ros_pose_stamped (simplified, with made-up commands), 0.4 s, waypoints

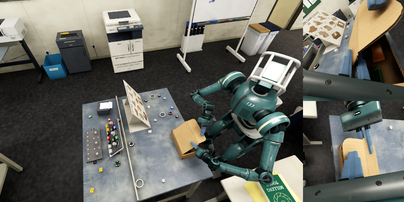R 411 68 971, 33 56 -76, 89 8 44, 0. L 484 92 908, 24 -94 -25, -70 1 -71, 8. Base. Camera 936 588 2009, -17 -66 -73, -97 25 1
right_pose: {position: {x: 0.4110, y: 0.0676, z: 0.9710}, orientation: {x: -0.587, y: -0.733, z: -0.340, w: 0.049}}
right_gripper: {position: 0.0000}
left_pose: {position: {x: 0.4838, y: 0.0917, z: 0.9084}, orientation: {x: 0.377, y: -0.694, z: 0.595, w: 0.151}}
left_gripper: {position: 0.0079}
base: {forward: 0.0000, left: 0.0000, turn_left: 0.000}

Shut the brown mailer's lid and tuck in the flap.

right_pose: {position: {x: 0.4202, y: 0.0676, z: 0.9192}, orientation: {x: -0.559, y: -0.707, z: -0.432, w: -0.023}}
right_gripper: {position: 0.0005}
left_pose: {position: {x: 0.4858, y: 0.0919, z: 0.9099}, orientation: {x: 0.384, y: -0.688, z: 0.596, w: 0.154}}
left_gripper: {position: 0.0000}
base: {forward: 0.0002, left: 0.0001, turn_left: 0.000}
